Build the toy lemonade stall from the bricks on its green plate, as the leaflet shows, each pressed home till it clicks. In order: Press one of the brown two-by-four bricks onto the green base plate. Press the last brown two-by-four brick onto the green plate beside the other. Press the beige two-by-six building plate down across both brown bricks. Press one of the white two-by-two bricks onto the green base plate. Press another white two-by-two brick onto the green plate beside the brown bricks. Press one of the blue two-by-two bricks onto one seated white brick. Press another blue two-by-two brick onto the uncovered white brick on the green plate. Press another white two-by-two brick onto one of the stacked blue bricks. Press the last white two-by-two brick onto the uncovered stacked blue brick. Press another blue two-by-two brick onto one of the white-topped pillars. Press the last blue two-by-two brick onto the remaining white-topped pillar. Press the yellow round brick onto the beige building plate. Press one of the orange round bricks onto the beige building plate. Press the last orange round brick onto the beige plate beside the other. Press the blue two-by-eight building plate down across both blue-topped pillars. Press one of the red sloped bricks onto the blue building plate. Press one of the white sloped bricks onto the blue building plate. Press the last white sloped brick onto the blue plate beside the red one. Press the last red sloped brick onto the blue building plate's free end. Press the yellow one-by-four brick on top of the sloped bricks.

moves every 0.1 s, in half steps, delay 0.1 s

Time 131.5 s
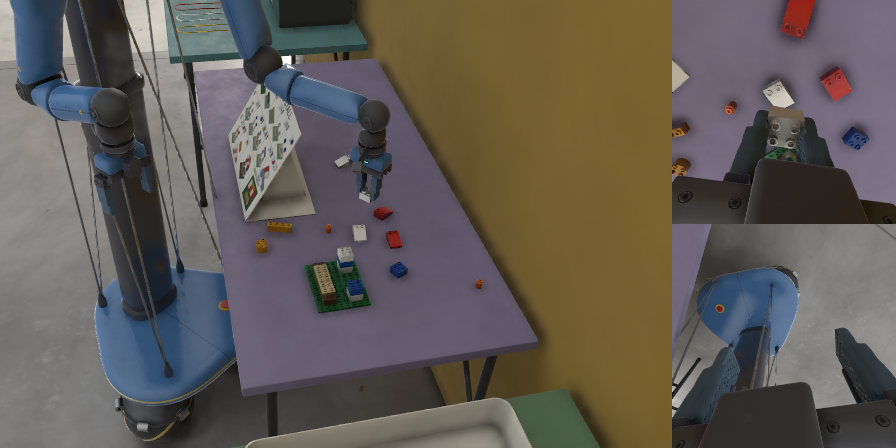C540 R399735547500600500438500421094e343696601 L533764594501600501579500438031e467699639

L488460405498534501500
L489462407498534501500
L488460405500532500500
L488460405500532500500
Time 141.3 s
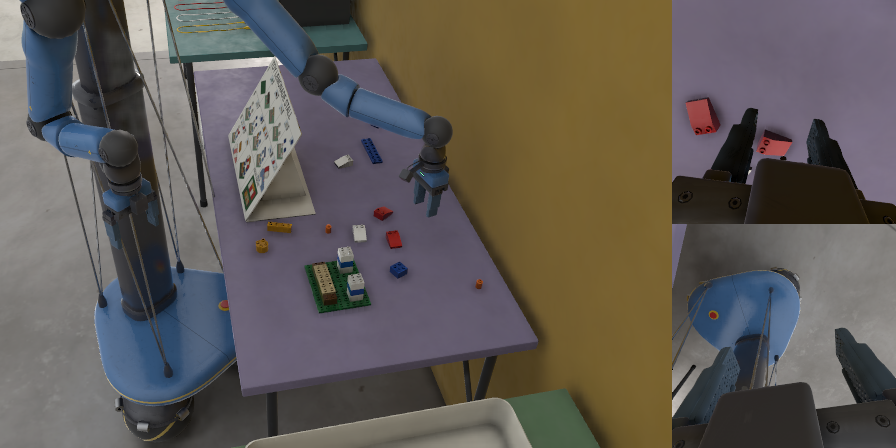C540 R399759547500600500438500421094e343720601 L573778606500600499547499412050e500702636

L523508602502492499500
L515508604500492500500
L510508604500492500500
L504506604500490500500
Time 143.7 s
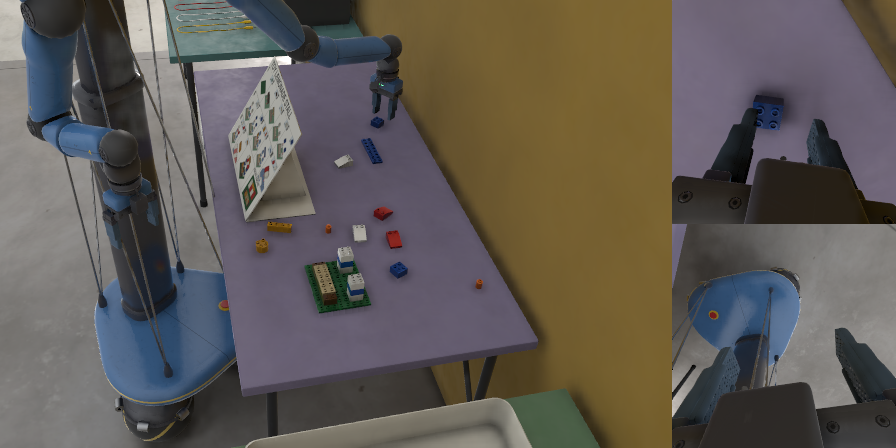C540 R399759547500600500438500421094e343720601 L551788732501600500577499436050e485710689

L494502500501498502500
hold
hold
L499510503500498500500
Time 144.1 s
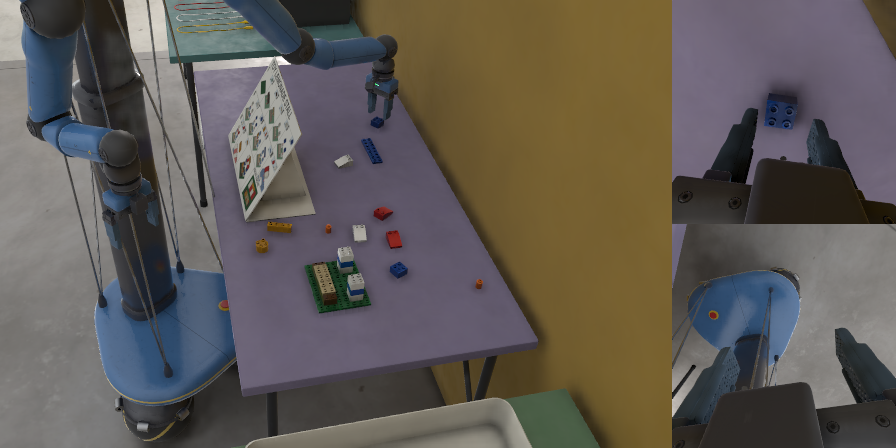C540 R399759547500600500438500421094e343720601 L549789733500600500577500437050e485710689

L495522504500496500500
L494528502
L497528499
L500522500
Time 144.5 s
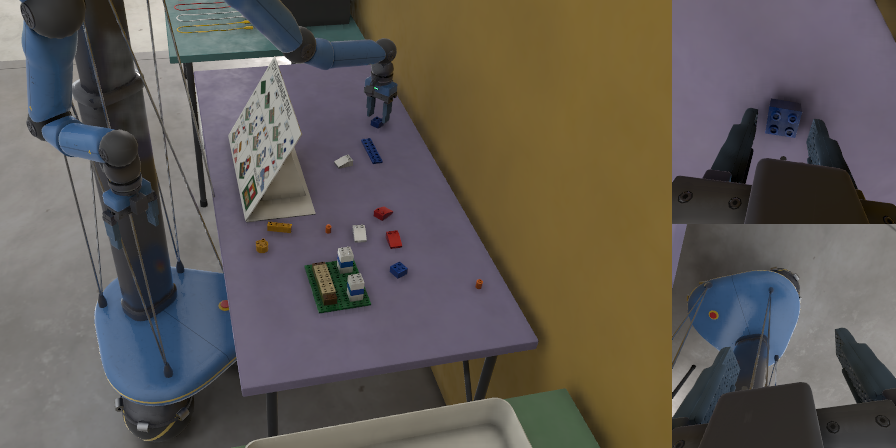C540 R399759547500600500438500421094e343720601 L548794733500600500578500438050e486709690

L500516500
L500508500
hold
hold
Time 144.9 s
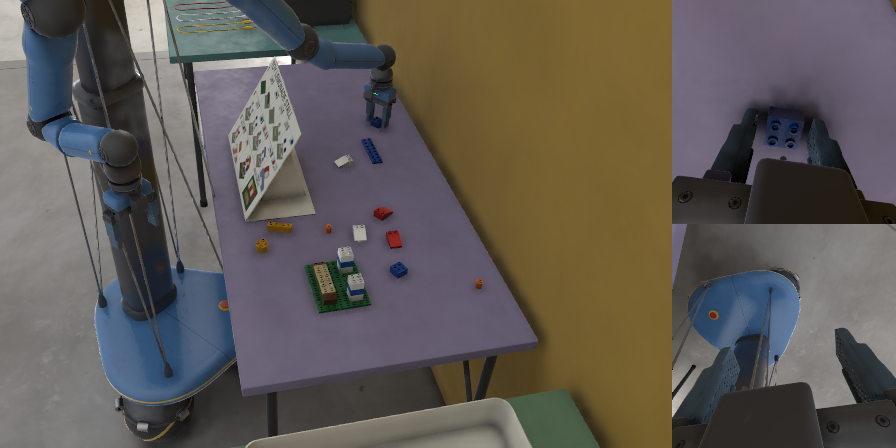C540 R399759547500600500438500421094e343720601 L548797733500600500578500438050e487708691

L500498500500500500460
L500500500500500500460
L500500500500500500460
hold
L500498500500500500463
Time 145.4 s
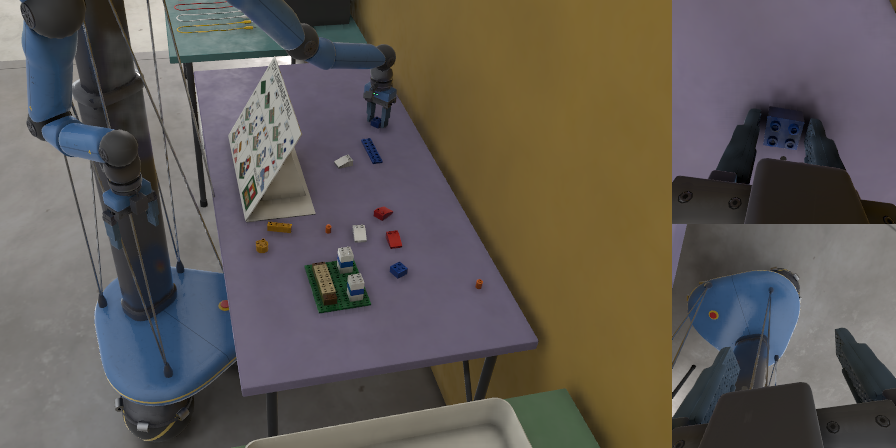C540 R399759547500600500438500421094e343720601 L548797733500600500578500438031e487708691

hold
hold
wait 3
L500480500
L501458497
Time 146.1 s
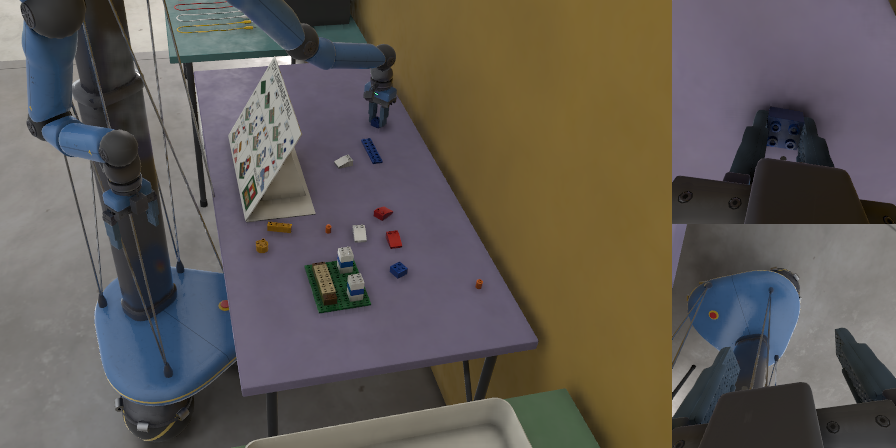C540 R399759547500600500438500421094e343720601 L548796733500600500578500438031e486709691

L510450492
L521448487500502500500
L539450473500506500500
L554456457500510500500
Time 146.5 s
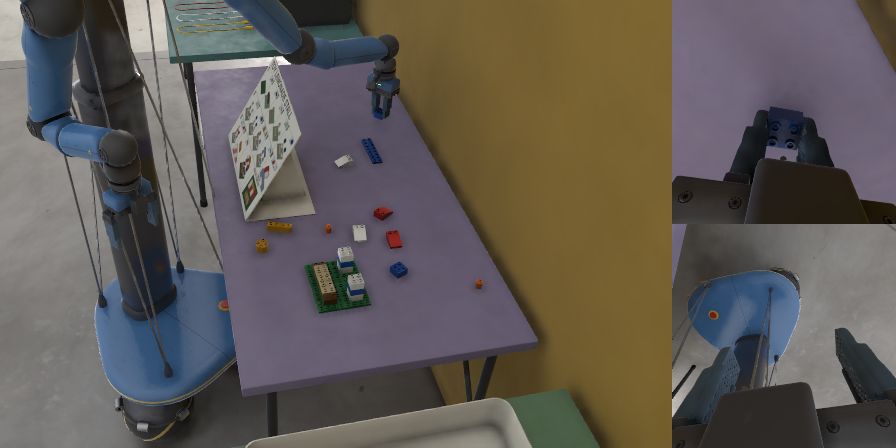C540 R399759547500600500438500421094e343720601 L552785731501600500578500437031e487710688

L557456444500510500500
L552454433498510501500
L541452424498510501500
L530452419500510500500
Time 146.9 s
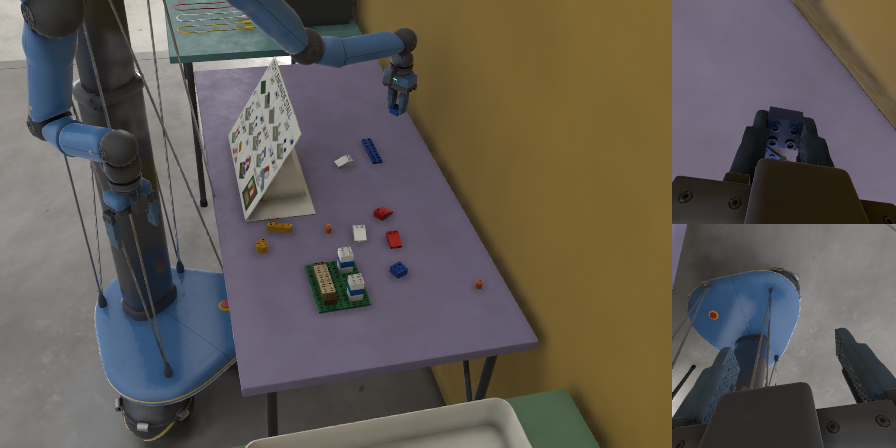C540 R399759547500600500438500421094e343720601 L564775717500600500572500431031e492708682

L523454417500510500500
L522454417498510501500
L522454417498510501500
L522454417500510500500
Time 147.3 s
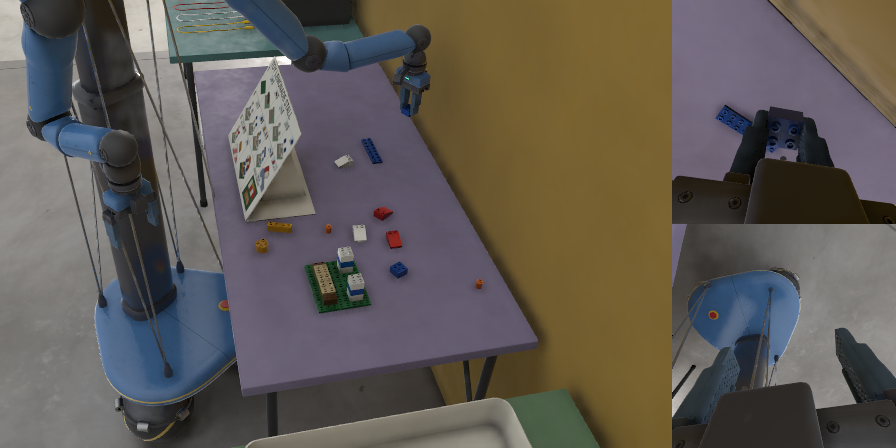C540 R399759547500600500438500421094e343720601 L569764699500600500567500426031e493709674

L519454416500510500500
L518454414498512501500
L515454417498510501500
L508456422500510500500
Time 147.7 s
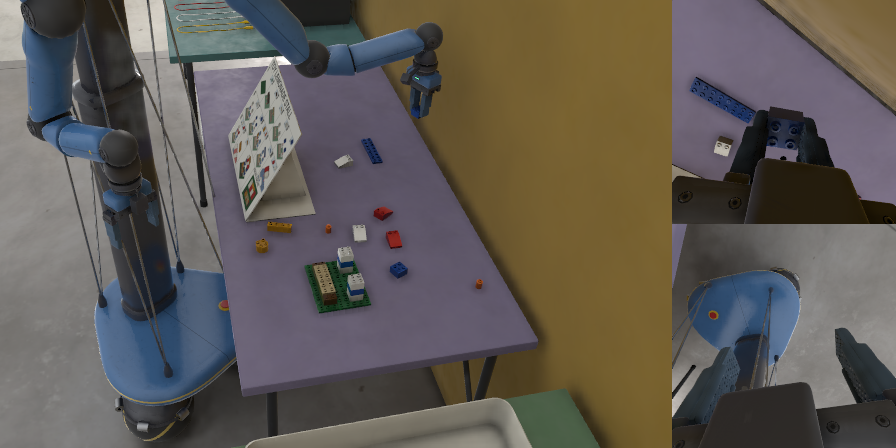C540 R399759547500600500438500421094e343720601 L574754680500600500560500420031e496709666

L503462430500508500500
L499468444500506500500
L495476459498506501500
L493486473
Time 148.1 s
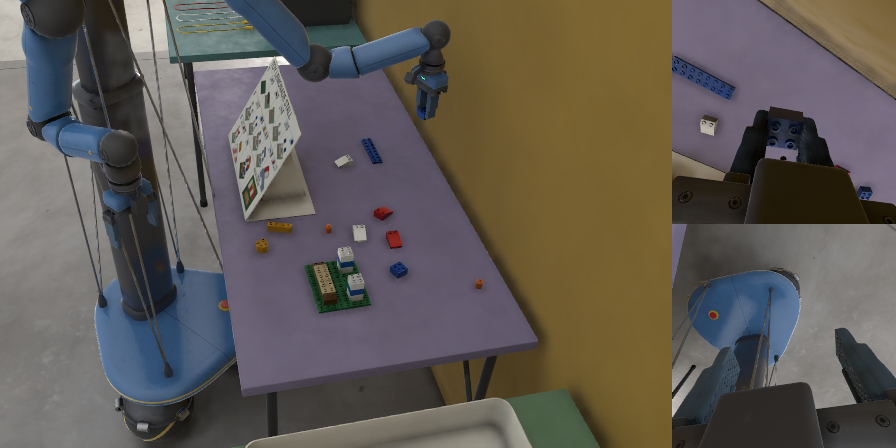C540 R399759547500600500438500421094e343720601 L574746665501600500556500417031e497708661

L496494487500502500500
L499498496
hold
hold
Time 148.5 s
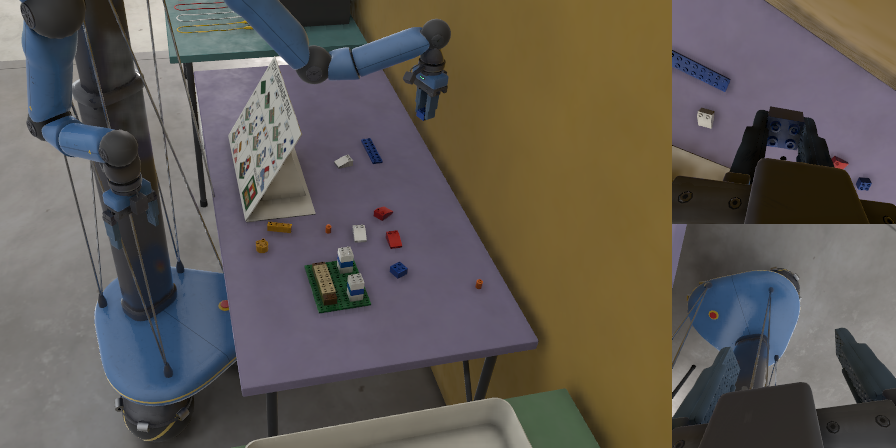C540 R399759547500600500438500421094e343720601 L574745663501600500554500416031e497709660

B502497500
B508489500
R499500498 B517478500
B525468500
B530460500
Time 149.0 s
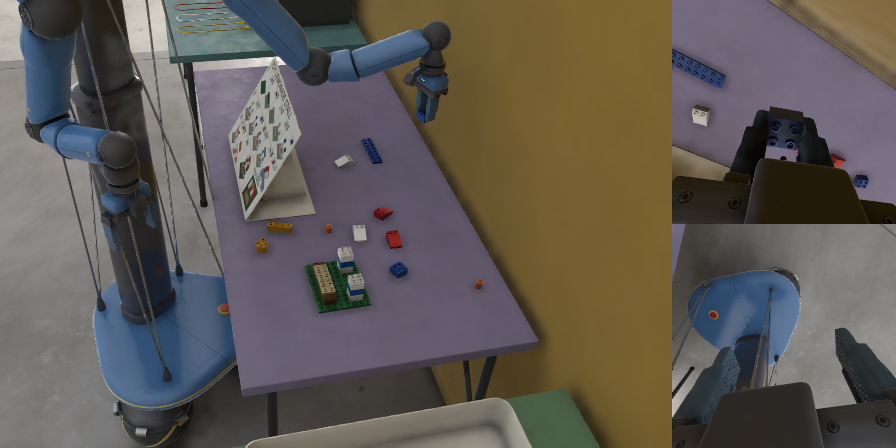C540 R399759540500600499438499421094e343720590 L573745656501600499554499416031e496709649

B532457499
B532458499
B529462500
B524468500
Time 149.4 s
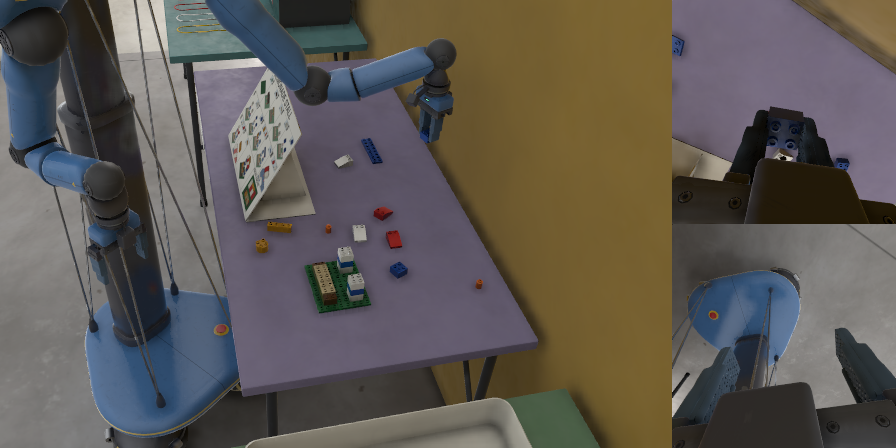C540 R398760512500600500438500421094e343720566 L573744627501600501554500416031e496709625

B516478500
L500500506 B508490500
hold
hold
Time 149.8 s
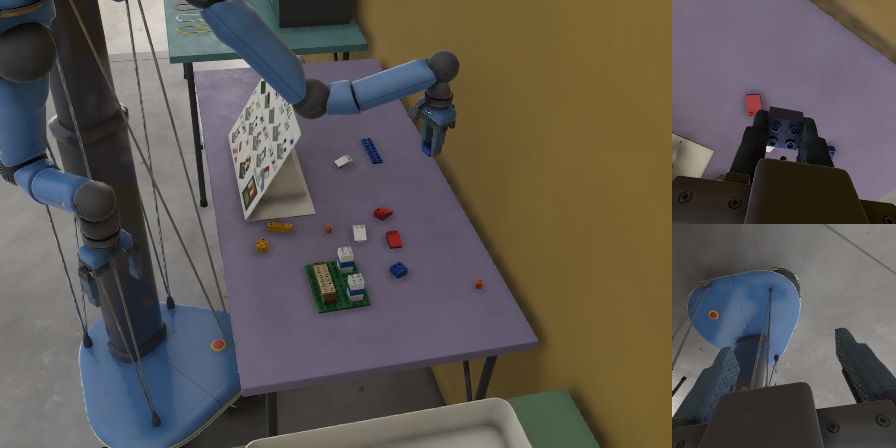C540 R398760504500600501438500421094e343720559 L573744619501600501554500416031e496709618

hold
hold
hold
hold
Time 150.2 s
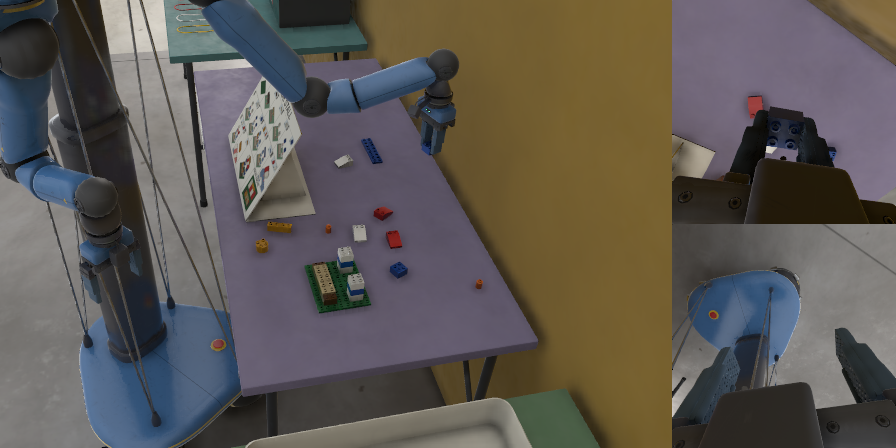C540 R398759506500600500438500421094e342720559 L573745621501600500554500416031e496709618

hold
hold
hold
L512506486500502500500
